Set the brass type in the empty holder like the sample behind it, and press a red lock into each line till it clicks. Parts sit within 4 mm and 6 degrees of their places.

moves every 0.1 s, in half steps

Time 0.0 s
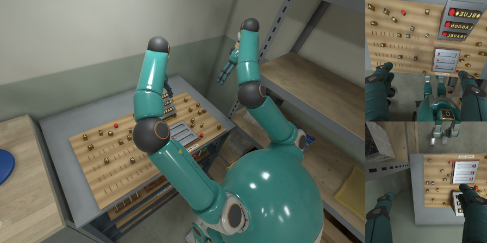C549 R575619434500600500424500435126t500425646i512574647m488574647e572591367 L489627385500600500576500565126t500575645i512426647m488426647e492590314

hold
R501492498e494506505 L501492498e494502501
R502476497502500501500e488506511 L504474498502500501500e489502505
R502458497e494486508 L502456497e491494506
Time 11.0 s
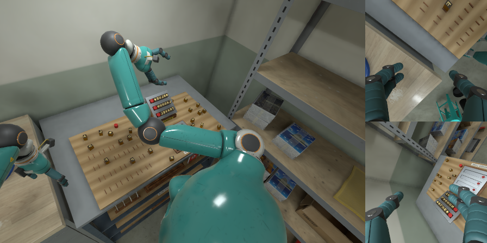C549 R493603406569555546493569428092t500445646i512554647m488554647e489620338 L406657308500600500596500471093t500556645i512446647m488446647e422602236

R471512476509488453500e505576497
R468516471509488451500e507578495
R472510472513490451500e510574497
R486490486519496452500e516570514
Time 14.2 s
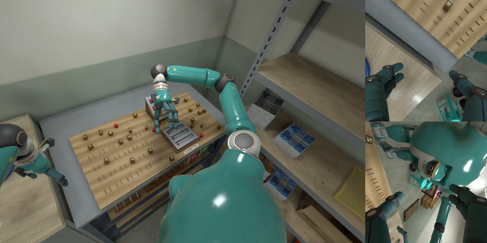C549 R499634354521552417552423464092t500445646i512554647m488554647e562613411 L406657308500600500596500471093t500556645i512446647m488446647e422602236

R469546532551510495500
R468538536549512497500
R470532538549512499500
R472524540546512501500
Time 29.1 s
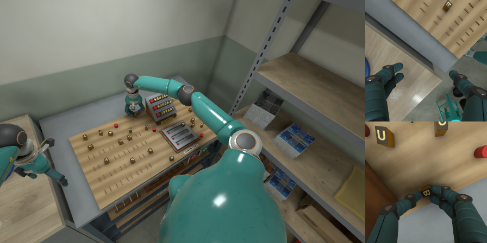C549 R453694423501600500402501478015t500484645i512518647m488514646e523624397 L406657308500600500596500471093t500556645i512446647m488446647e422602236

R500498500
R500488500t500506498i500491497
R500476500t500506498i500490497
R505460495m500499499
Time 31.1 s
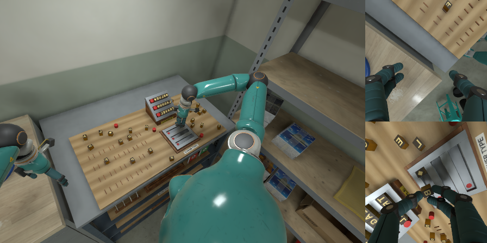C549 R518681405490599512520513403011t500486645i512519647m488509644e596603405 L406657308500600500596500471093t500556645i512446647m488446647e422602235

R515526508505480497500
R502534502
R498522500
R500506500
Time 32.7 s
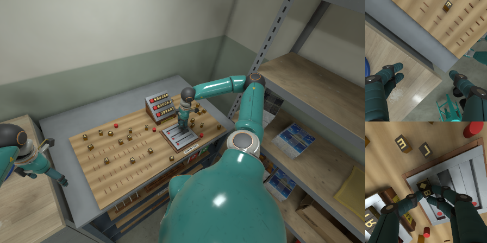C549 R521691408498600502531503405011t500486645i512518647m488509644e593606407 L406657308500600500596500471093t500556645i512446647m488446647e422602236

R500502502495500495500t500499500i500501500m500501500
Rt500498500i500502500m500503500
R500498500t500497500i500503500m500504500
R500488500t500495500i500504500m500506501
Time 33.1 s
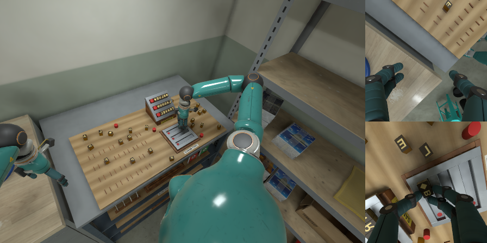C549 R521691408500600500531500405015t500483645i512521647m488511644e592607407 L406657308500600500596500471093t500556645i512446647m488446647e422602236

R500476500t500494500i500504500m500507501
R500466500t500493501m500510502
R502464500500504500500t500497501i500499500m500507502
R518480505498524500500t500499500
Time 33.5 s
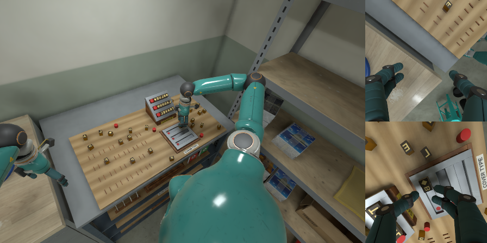C549 R521684408500600500530500404028t500477646i512524647m488520646e594605406 L406657308500600500596500471093t500556645i512446647m488446647e422602236

R531496511500546500500m500502501
R538504514500568500500
R539506512500582500500
R539506512500586500500
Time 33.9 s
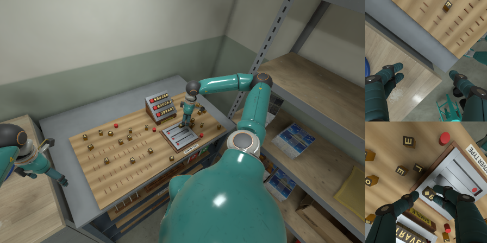C549 R529684411500600500482500402028t500477645i512522647m488521647e600603404 L406657308500600500596500471093t500556645i512446647m488446647e422602236

R538504514500586500500
R538504514500586502500
R537506511500582502500
R531504509500566500500
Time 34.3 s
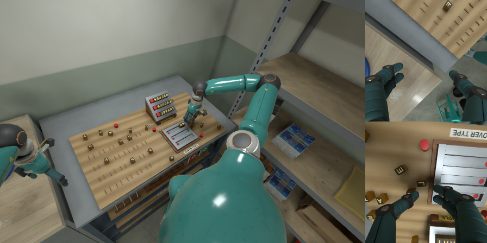C549 R537685414500600500426500433028t500477645i512522647m488521647e607601400 L406657308500600500596500471093t500556645i512446647m488446647e422602236

R525504508500548500500
R514502504500524500500
hold
R500500500500500500500
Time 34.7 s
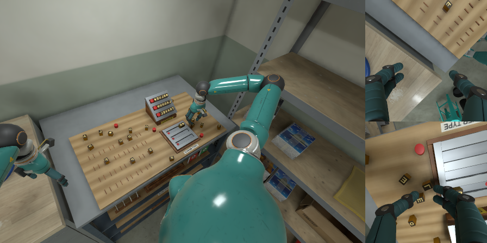C549 R541686414500600500413500451028t500477645i512522647m488521647e609600398 L406657308500600500596500471093t500556645i512446647m488446647e422602236

hold
R500504500
R496520499
R494536497t500504500i500494499m500495500
R496536497
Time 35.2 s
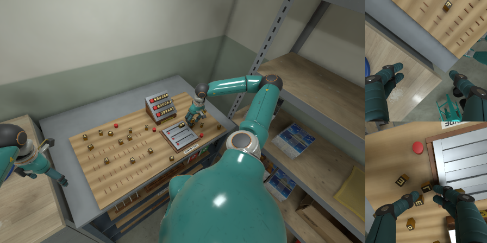C549 R540690414500600500413500451026t500478645i512521647m488521647e607601400 L406657308500600500596500471093t500556645i512446647m488446647e422602236

R500524500t500504500i500494500m500495500
R502512500t500504500i500495500m500495500
R500504500t500504500i500496500m500496500
Rt500501500i500499500m500499500
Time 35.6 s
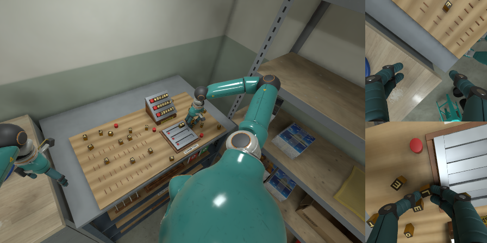C549 R540693414500600500413500451017t500482645i512516647m488515647e607602400 L406657308500600500596500471093t500556645i512446647m488446647e422602236

Rt500503499i500497499m500498499
Rt500507497i500494497m500496498
Rt500508497i500493497
Rt500509497i500492497m500495498
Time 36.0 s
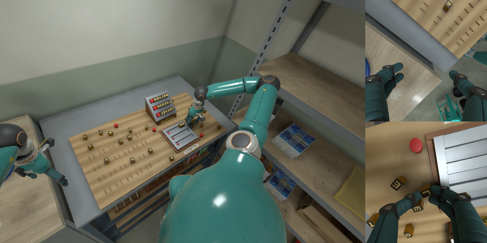C549 R540694414500600500413500451013t500484645i512516647m488511645e606602400 L406657308500600500596500471093t500556645i512446647m488446647e422602236

R500496500t500507497m500497499
R500486500t500506498
R498474500t500506498i500491497
R494464497i500490497
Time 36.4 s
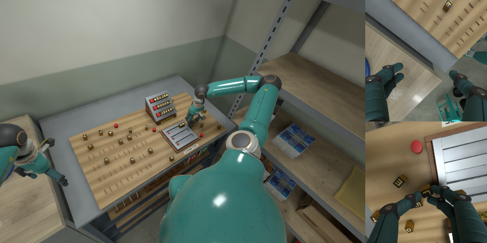C549 R540690414500600500413500450012t500484645i512517647m488509644e607601400 L406657308500600500596500471093t500556645i512446647m488446647e422602236

R491458495500494500500
R479460491502476500500
R470466485504454503500
R462478482508434503500
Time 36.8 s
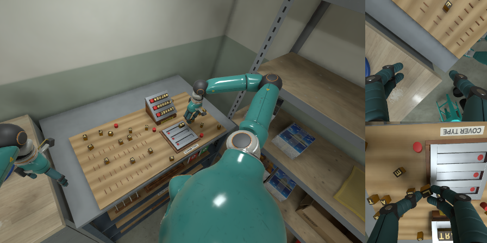C549 R534682412498600502428500430012t500484645i512517647m488509644e607600400 L406657308500600500596500471093t500556645i512446647m488446647e422602236

R456486481510420501500
R455494479510416499500
R455498479512416500500
R457502479512414500500
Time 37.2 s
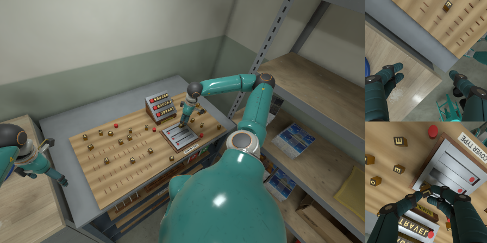C549 R524680407494599508485507401012t500484645i512517647m488509644e602602403 L406657308500600500596500471093t500556645i512446647m488446647e422602236

R458504482512418498500
R464510483512436498500e472508512
R471516488508456499500
R485526494504476499500
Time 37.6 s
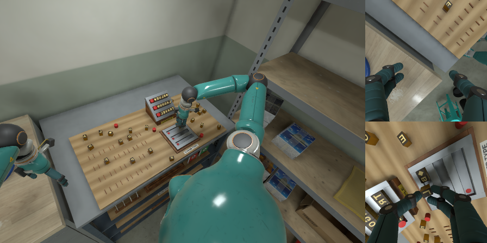C549 R517683404490599512528514405012t500484645i512517647m488509644e596605406 L406657308500600500596500471093t500556645i512446647m488446647e422602236

R496532497
R500520500
hold
R500500500
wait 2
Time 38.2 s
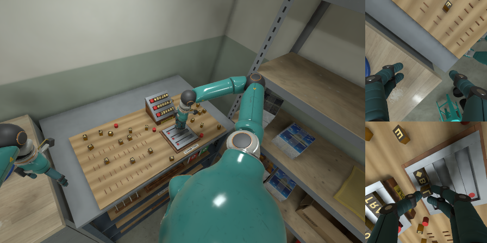C549 R517687404491599512529515405012t500484645i512517647m488509644e594607407 L406657308500600500596500471093t500556645i512446647m488446647e422602235

R502506500500498500500
R502512498
R505512497
R505508497
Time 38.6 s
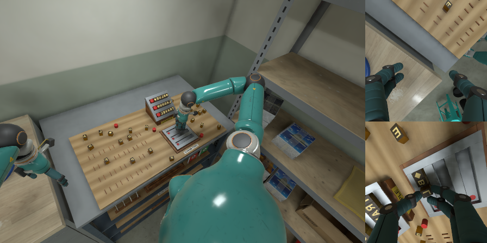C549 R518689404490599512530515406012t500484645i512517647m488509644e594607407 L406657308500600500596500471093t500556645i512446647m488446647e422602235

R504508503495500495500
R503508507487500490500
R501508508485500490500
R501506508485500490500t500504499i500493498
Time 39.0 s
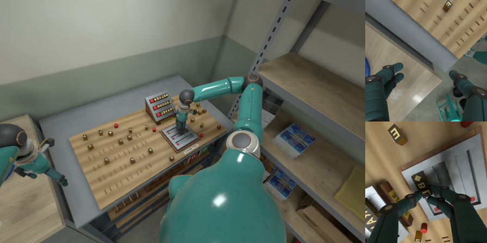C549 R518691405496600505530506405012t500484645i512516647m488509644e592608408 L406657308500600500596500471093t500556645i512446647m488446647e422602235

R501504504489500492500t500501499i500498499
R500502502495500495500t500499500i500501500m500501500
Rt500498500i500503500m500503500
R500498500t500497500i500504500m500504500
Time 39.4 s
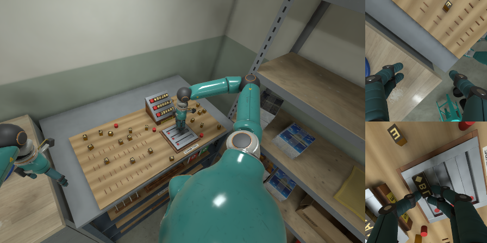C549 R518691405500600500530500405015t500482645i512518647m488509644e590609408 L406657308500600500596500471093t500556645i512446647m488446647e422602236

R500490500t500496500i500504500m500505500
R498478500t500496500i500504500m500506501
R498464500t500495500i500504499m500509501
R494460497i500503500m500509502
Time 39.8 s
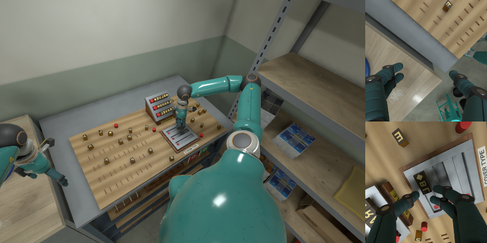C549 R518686405500600500531500405025t500478645i512522647m488516645e591608408 L406657308500600500596500471093t500556645i512446647m488446647e422602236

R477474489i500502500
R460490480498494500500m500505501
R451496477498474498500
R451498477500450498500e446508510
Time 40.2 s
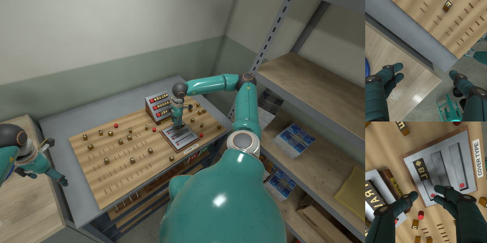C549 R511683402501600499539499408031t500475645i512524647m488523646e584609410 L406657308500600500596500471093t500556645i512446647m488446647e422602236

R451500477500428498500
R453500477499414496500
R451502479499410496500
R450500481499408496500
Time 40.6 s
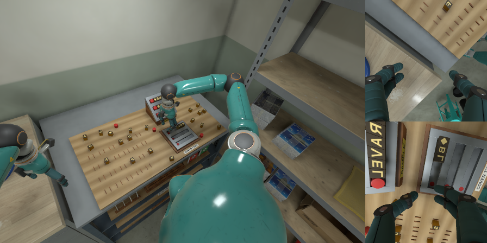C549 R500683397503600500585497447032t500475645i512524647m488524646e571612411 L406657308500600500596500471093t500556645i512446647m488446647e422602236

R450500481499408496500
R450500485496408497500e442508498
R449500490494408497500e442506494
R448500498494408497500
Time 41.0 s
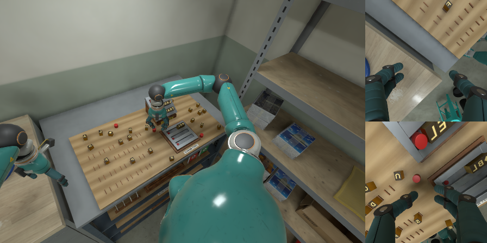C549 R489683393506600500599494515032t500475645i512524647m488524646e558615411 L406657308500600500596500471093t500556645i512446647m488446647e422602236

R450498511496408497500
R456504522495408495500
R459504530492406497500
R465508533492412497500
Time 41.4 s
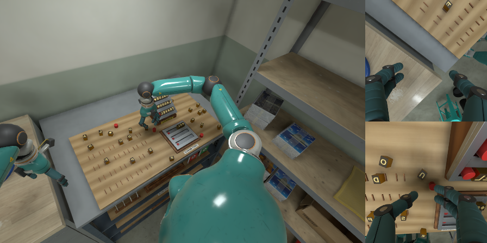C549 R479683397509600500565495576032t500475645i512524647m488524646e548618409 L406657308500600500596500471093t500556645i512446647m488446647e422602236

R478516525496430497500
R488518514498450500500
R495512505498472500500
hold
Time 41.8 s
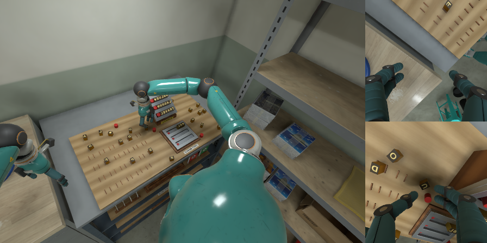C549 R475686401510599500531497595032t500475645i512524647m488524646e544620408 L406657308500600500596500471093t500556645i512446647m488446647e422601236

hold
R500502500i500499500
R498516500500498500500t500508501i500490500m500492501
R498532498500496500500t500501500i500498499m500499500
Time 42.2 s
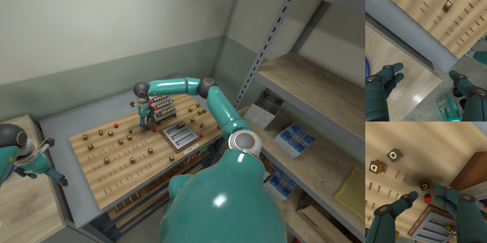C549 R475687401510599500530497595029t500476645i512522647m488523646e544621407 L406657308500600500596500471093t500556645i512446647m488446647e422601235

R498534498500496500500t500505499i500496499m500496499
R498526498t500505500i500495500m500494500
R500514500t500504500i500496500m500495500
R500504500t500503501i500496501
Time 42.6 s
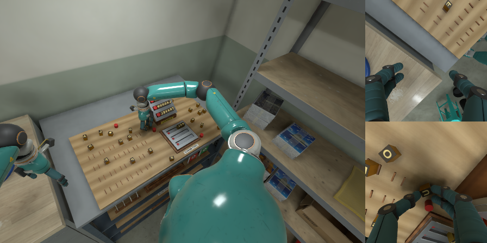C549 R475693400510599500528497596018t500482645i512517647m488517647e543624407 L406657308500600500596500471093t500556645i512446647m488446647e422602236

Rt500501500i500499500m500499500
Rt500504499i500497499m500498499
Rt500507497i500494497m500496498
Rt500508497i500493497m500495498
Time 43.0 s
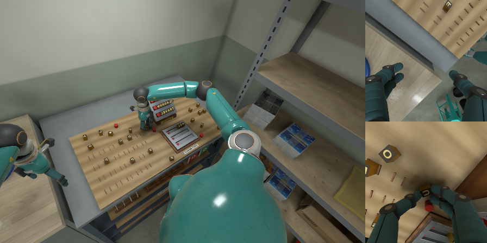C549 R475693400510599500528497596015t500483645i512517647m488514645e543624407 L406657308500600500596500471093t500556645i512446647m488446647e422601236

hold
R500498500t500507497i500492497m500497499
R500488500t500507498
R500476500i500491497
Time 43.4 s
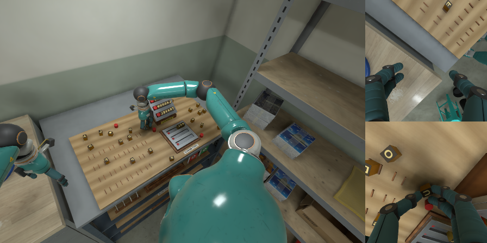C549 R475692400510599500528497596012t500485645i512517647m488511644e543623407 L406657308500600500596500471093t500556645i512446647m488446647e422602236

R506464501t500506498
R512460500500504500500
R522462499502524502500
R532470501505548505500e541472512
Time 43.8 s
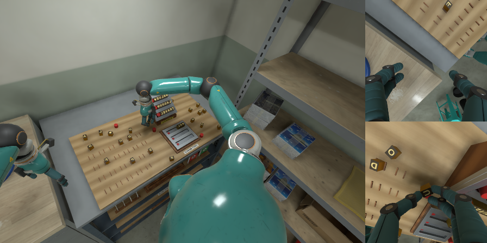C549 R478683401509600501540496591012t500485645i512517647m488510644e547619408 L406657308500600500596500471093t500556645i512446647m488446647e422601236

R540478500507570509500
R544484500506586511500
R544488500504592513500
R546496501502594512500
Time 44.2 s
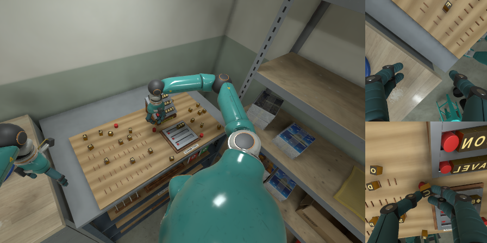C549 R488681401501600502588498548012t500485645i512517647m488510644e560614411 L406657308500600500596500471093t500556645i512446647m488446647e422602235

R546498501502594512500
R546496501500594512500
R546498501498594512500
R546500501496594514500e564478493
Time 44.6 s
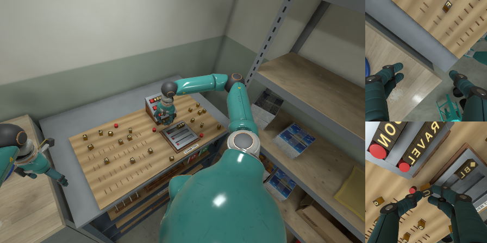C549 R498680401494600504598507479012t500485645i512517647m488510644e574612411 L406657308500600500596500471093t500556645i512446647m488446647e422602235

R548502501494594515500
R548500501492592515500
R546504501490592515500
R544504502490590515500
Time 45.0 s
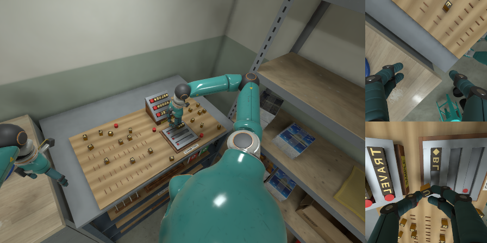C549 R508681401486599505559513420012t500485645i512517647m488510644e588608409 L406657308500600500596500471093t500556645i512446647m488446647e422602236

R540508502490572511500
R532512501493552509500
R518524501495528505500
R506534501
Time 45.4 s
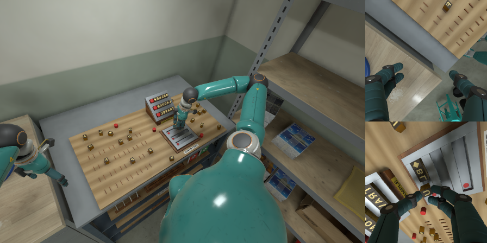C549 R514685401482598506529511405012t500485645i512517647m488510644e597606406 L406657308500600500596500471093t500556645i512446647m488446647e422601236

R500524500
hold
R500500500
hold
